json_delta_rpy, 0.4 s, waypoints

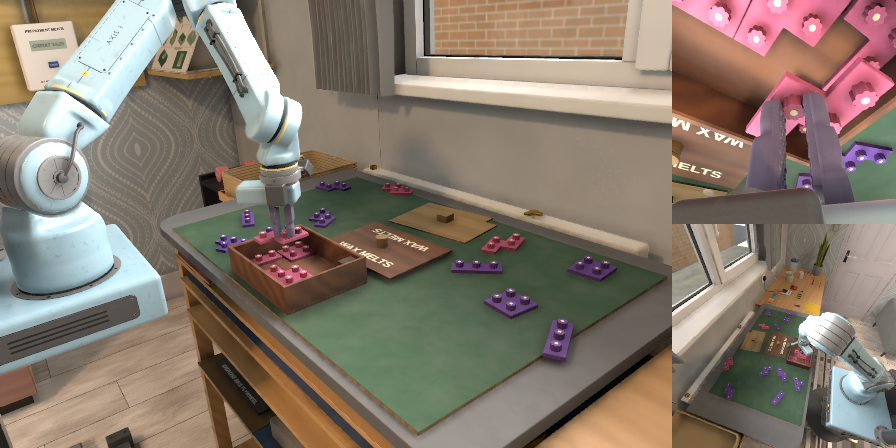R 405 -134 87, 1 1 -100, -72 69 0, 12. Base. Camera 17 -918 431, 49 79 -37, 83 -55 -8

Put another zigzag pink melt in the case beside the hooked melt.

{"arm": {"position": {"x": -1.4, "y": -1.9, "z": -3.6}, "rotation": {"roll": -0.1, "pitch": 0.0, "yaw": -0.3}, "grip": 0.13}, "base": {"forward": 0.0, "left": -0.2, "turn_left": 0.0}}
